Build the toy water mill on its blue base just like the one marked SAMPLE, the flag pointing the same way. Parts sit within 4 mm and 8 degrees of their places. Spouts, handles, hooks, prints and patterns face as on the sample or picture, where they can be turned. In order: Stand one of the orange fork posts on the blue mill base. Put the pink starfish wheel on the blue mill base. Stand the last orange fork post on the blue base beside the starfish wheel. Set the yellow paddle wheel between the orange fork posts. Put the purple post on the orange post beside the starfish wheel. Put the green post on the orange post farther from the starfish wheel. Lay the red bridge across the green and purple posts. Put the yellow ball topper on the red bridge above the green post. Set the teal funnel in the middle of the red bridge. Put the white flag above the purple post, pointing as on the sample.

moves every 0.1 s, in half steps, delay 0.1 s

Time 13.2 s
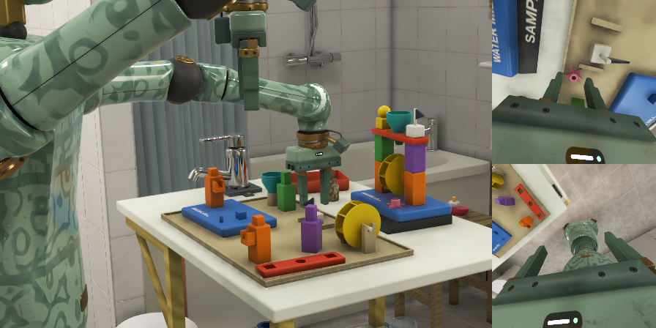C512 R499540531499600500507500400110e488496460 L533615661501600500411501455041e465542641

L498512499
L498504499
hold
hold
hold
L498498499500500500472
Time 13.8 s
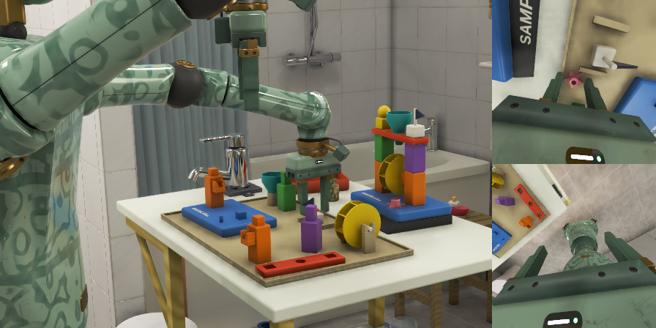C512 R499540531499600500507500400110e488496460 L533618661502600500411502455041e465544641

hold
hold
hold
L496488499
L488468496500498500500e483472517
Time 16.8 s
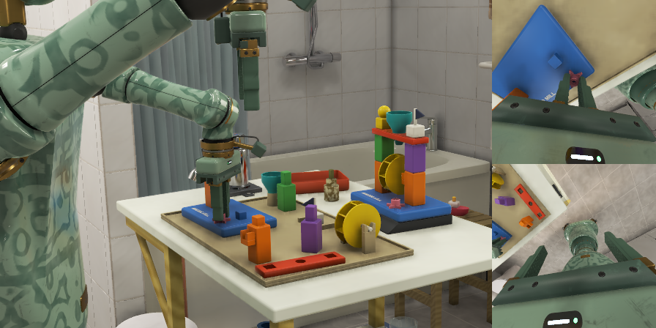C512 R499540531499600500507500400110e488496460 L483613636501600500459500409016e417540661

hold
hold
hold
L498502499500500500519
hold
hold
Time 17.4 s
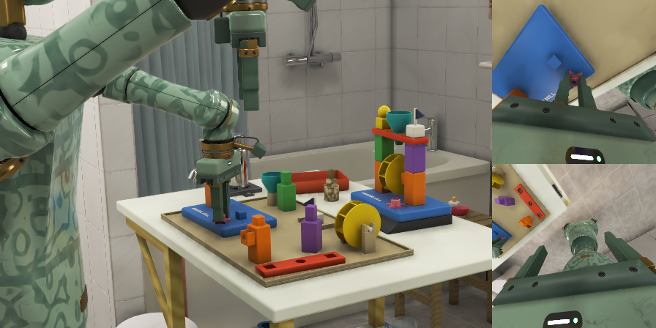C512 R499540531499600500507500400110e488496460 L483613636501600500459500409031e417540661

hold
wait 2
L503480493
L507460482500496500500
L514450467500484500500
L518450455500470500500
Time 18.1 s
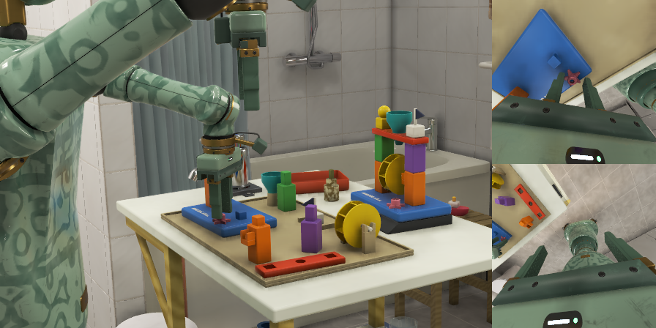C512 R499540531499600500507500400110e488496460 L484609635501600500460500408035e417539661

L521456445500464500500
L524460442500462500521
L525464438500462500500e556470491
L526468436500462500500
L526470436500462500500
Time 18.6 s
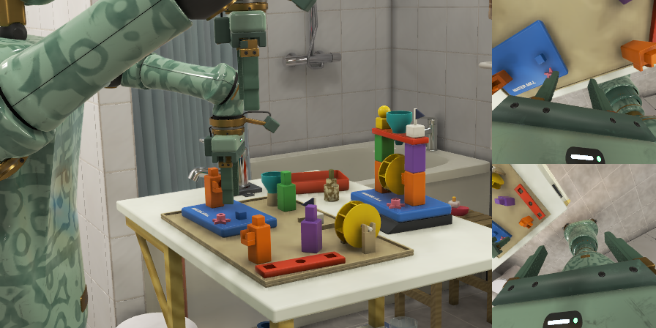C512 R499540531499600500507500400110e488496460 L489598621501600500490500401056e429534659

L526472436498462499500
L526472436498462499500
L524476435498462499500
L526480433498462499500
L526486433498462499500
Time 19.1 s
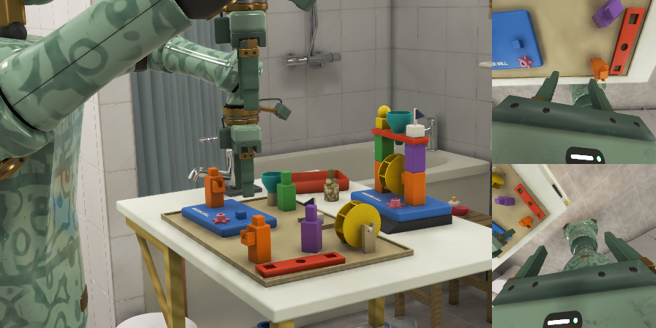C512 R499540531499600500507500400110e488496460 L496591604501600500524500403056e444526653

L523500439500464500500
L519518448500466500500
L512530469498476499500
L504532488498486499500
L500520497
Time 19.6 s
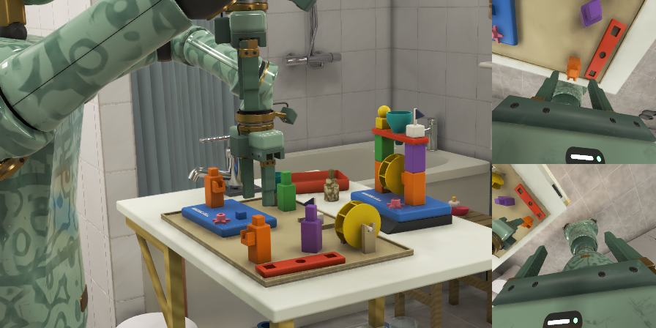C512 R499540531499600500507500400110e488496460 L502594590501600500553500415056e458522645

L498506499
hold
hold
L496514505
L495528509
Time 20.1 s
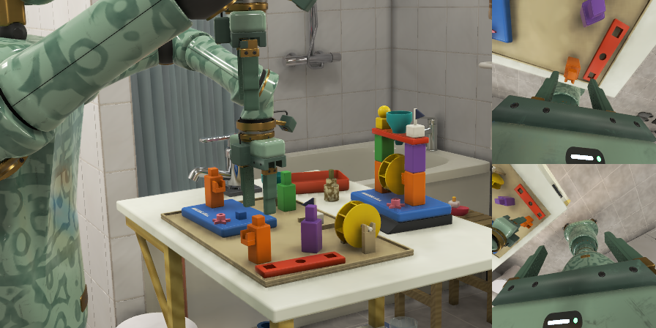C512 R499540531499600500507500400110e488496460 L502596590501600500555500416056e459523645

L495546506e507518498
L499554502
L500542500
L500520500
L497506500500500500500
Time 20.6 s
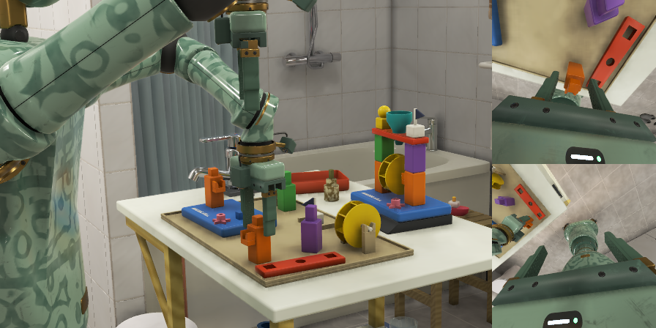C512 R499540531499600500507500400110e488496460 L502607591501600500554500416056e460528645

hold
hold
L500498500500500500460
L500498500500500500460
L498498499500500500460
L498498499500500500469
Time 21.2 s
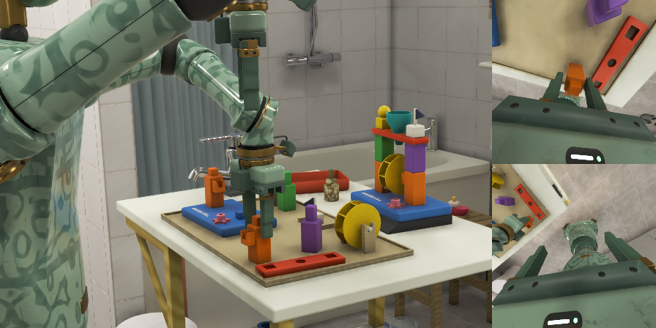C512 R499540531499600500507500400110e488496460 L502607591501600500554500416031e460528645

L499496502500502500500
L498480506500514500500
L497462516500528500500
L493450538500546500500
L489448558500560500500
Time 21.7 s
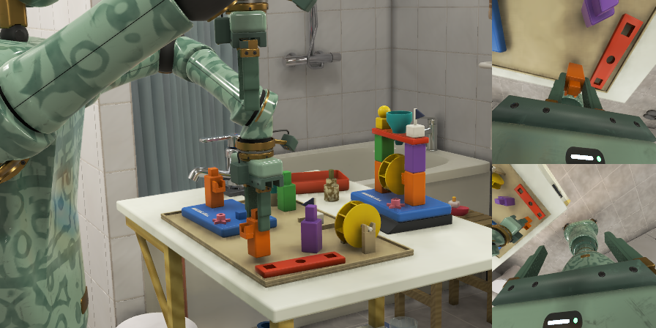C512 R499540531499600500507500400110e488496460 L501603592501600500546500411030e458527646

L488456572502568501500
L486466578502568501500
L485474583502568501500
L485476583502568501500
L485480586502568501500
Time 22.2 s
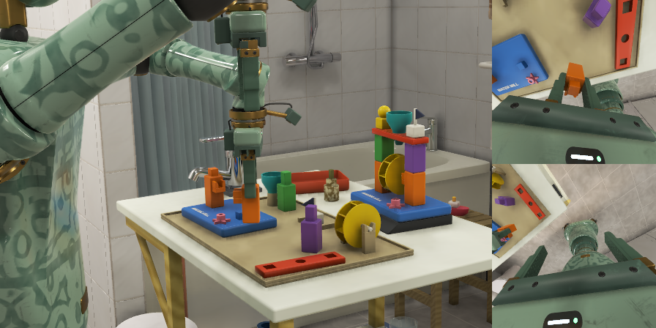C512 R499540531499600500507500400110e488496460 L498593611501600500488500401030e441529655

L485482586502568501500
L485486586502568501500
L486492584500568500500
L486504578500564500500
L487516567502556501500
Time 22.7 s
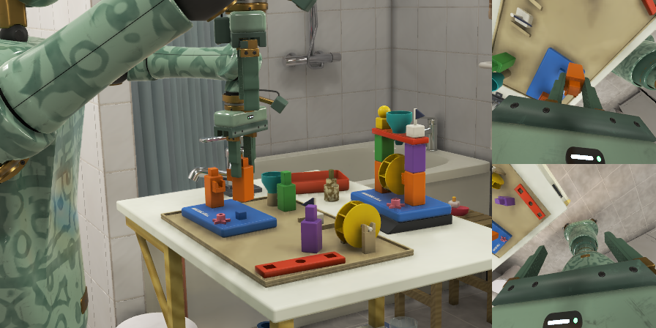C512 R499540531499600500507500400110e488496460 L495589633501600499432500426030e427534659

L493526541502538501500
L497530516503522500500e494500501
L497518503501510498500
L498504499
L498500499
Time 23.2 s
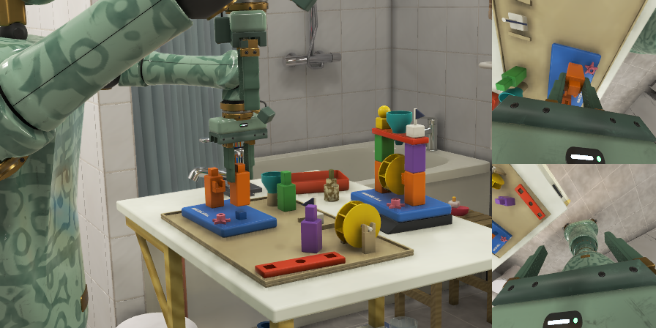C512 R499540531499600500507500400110e487496460 L493595642500600500413501451030e423536660

hold
hold
hold
L498506499
L500514500
L500518500
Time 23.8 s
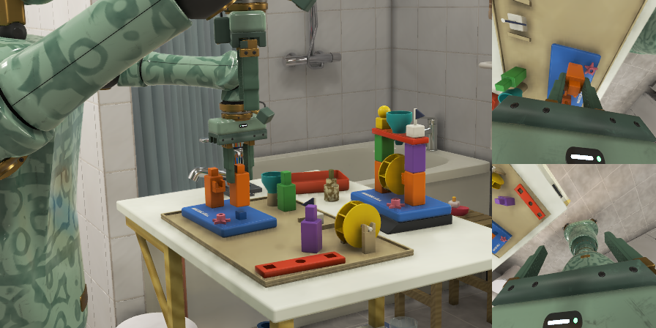C512 R499540531499600500507500400110e488496460 L493595642501600500413501451030e423536660

L498518499
L498524499
L498530499
L497532500
L497530500
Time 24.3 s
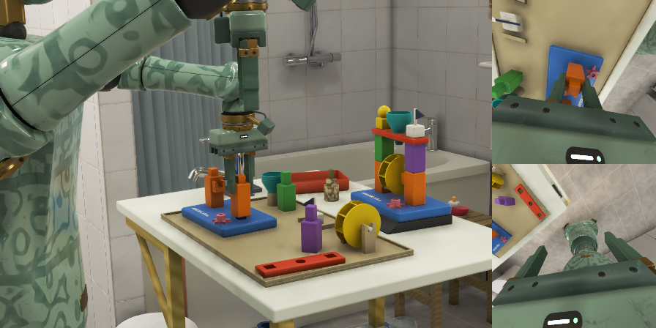C512 R499540531499600500507500400110e488496460 L493601642501600500413501451030e423537660

L497526500
L497524500
L497512500
L497502500
L499500502
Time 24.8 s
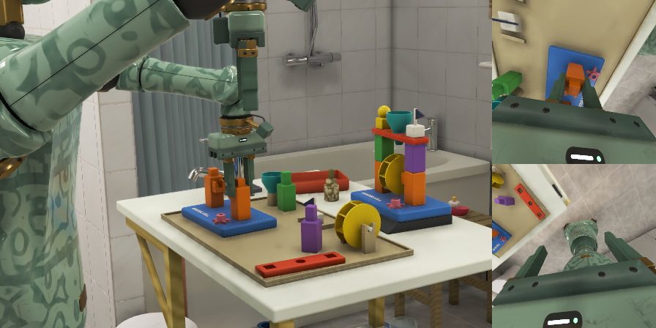C512 R499541531499600500507500400110e488496460 L493602642502600500413502451030e423537660

hold
L498500499
hold
L498500499500500500520
hold
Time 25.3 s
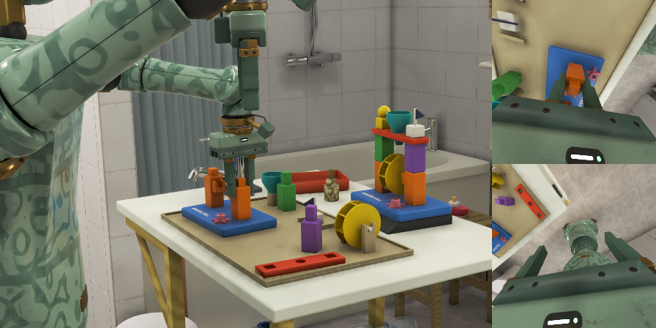C512 R499540531499600500507500400110e488496460 L493602642501600500413501451030e423537660

hold
hold
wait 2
L500476500
L501454498500498500500
L512436492500492500500
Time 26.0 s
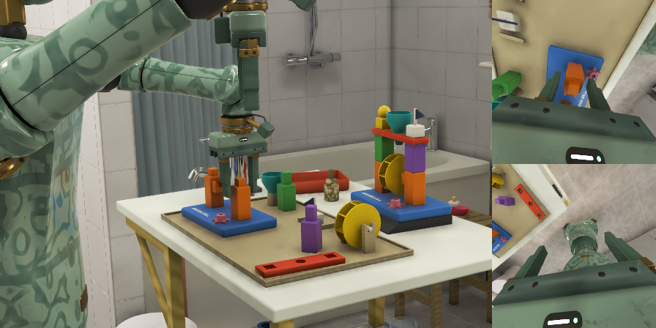C512 R499540531499600500507500400110e488496460 L493601642501600500413501451050e423537660

L529430483500484500500
L555446467499464502500e561468488
L575472455499446502500e584462478
L588488448500438500500e594460470
L591498445501436498500e597470460
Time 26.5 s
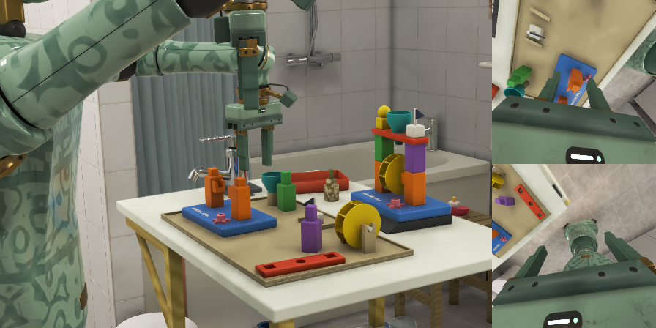C512 R499540531500600500507500400110e487496460 L504587636500600499428500431050e435531658

L594500445501434498500
L592502443500434500500
L591502445498434499500
L591506445500434497500
L592510446501434498500
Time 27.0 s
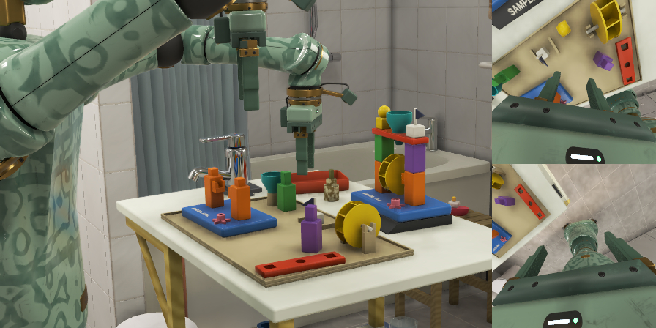C512 R499540531499600500507500400110e488496460 L528586622500600499479499402050e460524644

L591516445501434498500
L581524450500438497500
L570532459500446497500
L543536476501464498500
L518534491501484498500
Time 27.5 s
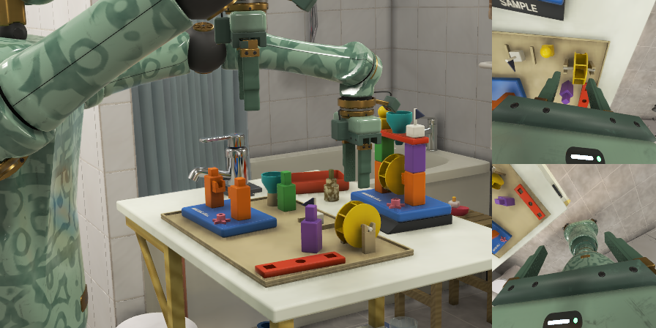C512 R499540531499600500507500400110e488496460 L550591608500600499535499406050e480527622

L503520500
L500506500500498497500
hold
L499500502500500500500
hold
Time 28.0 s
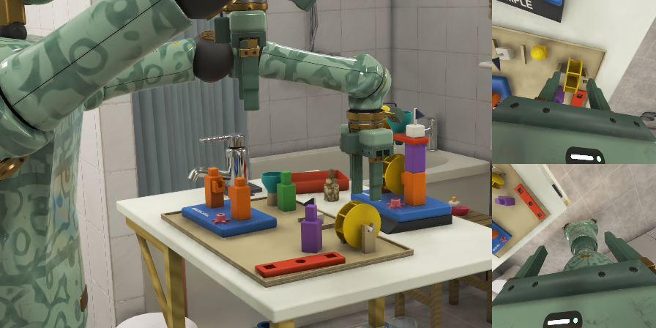C512 R499540531499600500507500400110e488496460 L553596607501600500543500410050e482530620

hold
L491496495500498500500
L482494491500496500500e489480514
L478494490500496500500
L481498492500496500500
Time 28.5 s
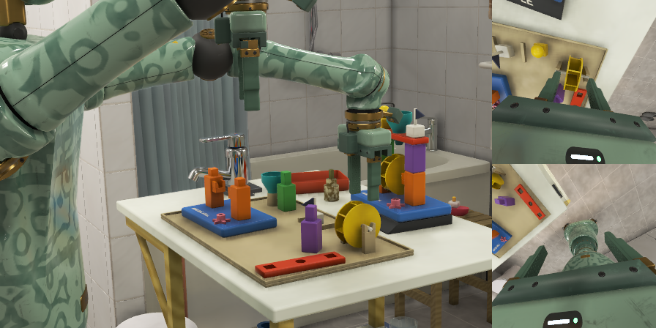C512 R499541531499600500507500400110e488496460 L551595606501600500544499410050e481528621

L488510496
L496522499
L500532500
L498534499
L497524500
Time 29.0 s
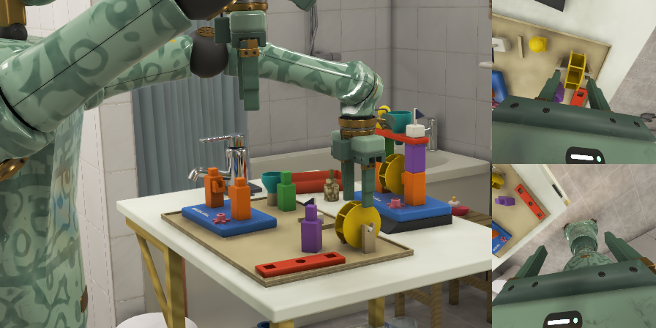C512 R499540531499600500507500400110e488496460 L549599605500600500545500411050e480529623

L497514500
hold
L500500500
hold
hold
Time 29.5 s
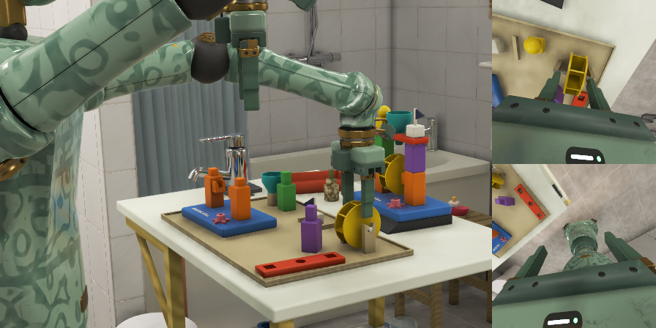C512 R499540531499600500507500400110e488496460 L549603605501600500545499411050e480531623

L498498499500500500476
hold
hold
hold
L500496500
L499478502
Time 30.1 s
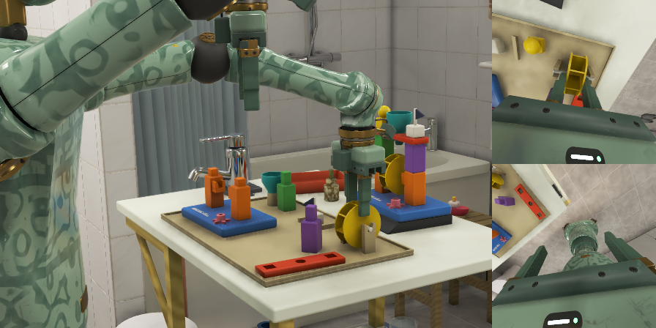C512 R499540531499600500507500400110e488496460 L549603605500600500545499411029e480531623

L496454502
L487426510
L475410518
L458412533500498500500
Re500500500 L442424546e444450553
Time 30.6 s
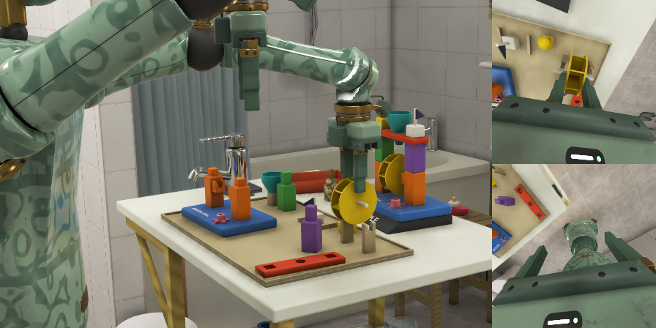C512 R499540531499600500507500400110e488496460 L546590607501600500545499411029e477524626

L429444556500498500500
L423458561
L417470564500498503500e419502568
L416474566500498503500e417512564
L415478567e415514557
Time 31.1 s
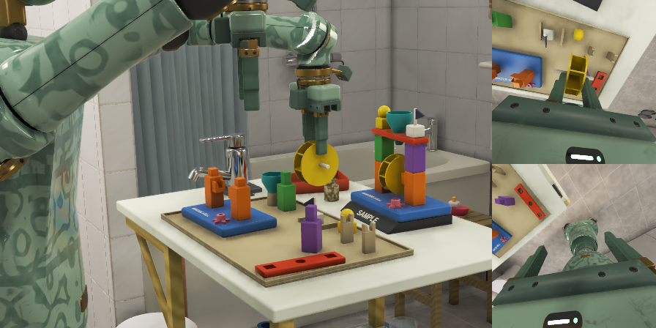C512 R499540531499600500507500400110e488496460 L526575623501600500547499412029e454517646

L415480567502498501500e413516550
L415486567
L415488567
L412494568499498502500
L413502566
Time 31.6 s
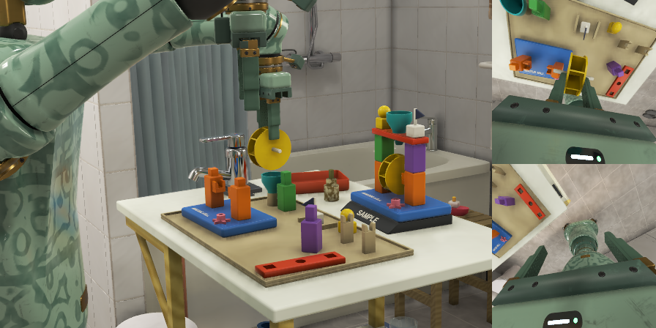C512 R499540531499600500507500400110e488496460 L504571641501600500548500412029e431525658

L418518563500498503500
L428534557
L446554541502498501500
L466566524
L484558510
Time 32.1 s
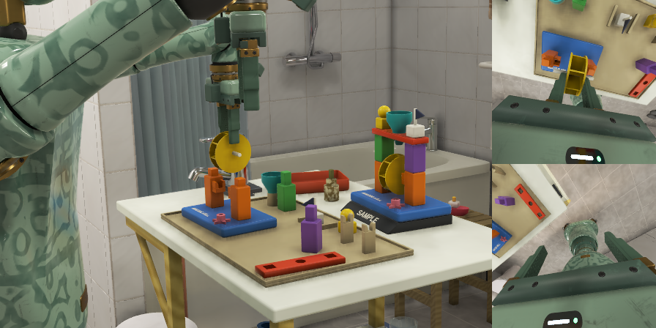C512 R499540531499600500507500400110e488496460 L488578654501600500549500413029e416536661

L495540503
L499520502
hold
L498498499
hold
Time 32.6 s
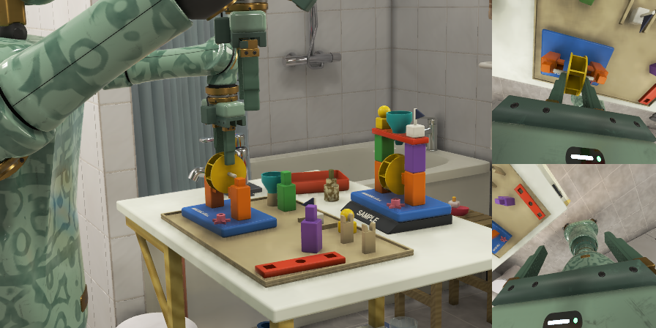C512 R499540531499600500507500400110e488496460 L486588656501600501549500413029e413539661

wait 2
L501506498
L501516498497498500500
L501518498
L500518500
L498520499
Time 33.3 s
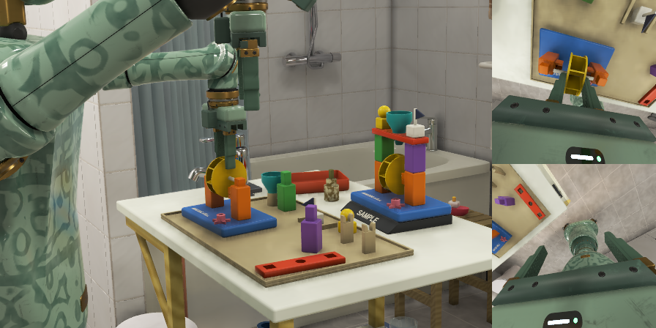C512 R499540531499600500507500400110e488496460 L486591655501600499550499413029e414539661

L498522499
L498518499
L498512499
L498508499
L500506500
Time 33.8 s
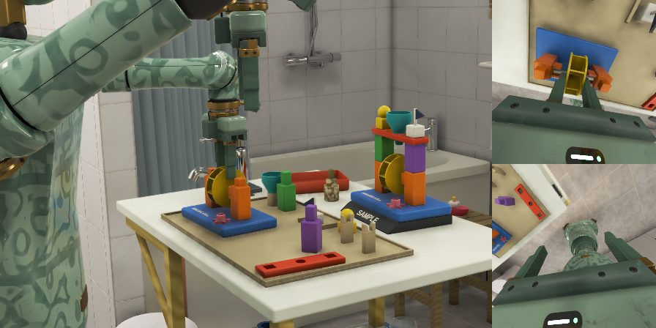C512 R499540531499600500507500400110e488496460 L486596655501600499550499413029e413540661

hold
hold
L498502499502500501519
hold
hold
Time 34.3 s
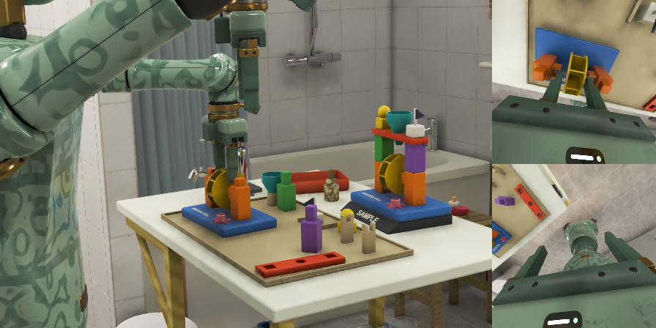C512 R499540531499600500507500400110e488496460 L486597655500600500550500413048e414540661

hold
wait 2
L501476498
L505452494
L516440477498510499500
L531446458500522500500
